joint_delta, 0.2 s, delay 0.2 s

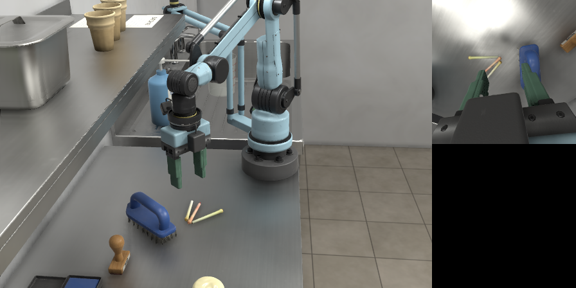R joints -18 7 112 0 90 -76, 346 109 150, 0 0 -100, 100 6 0, 55. Camera 865 904 699, -54 -72 -45, -79 61 -3

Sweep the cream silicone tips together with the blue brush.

done
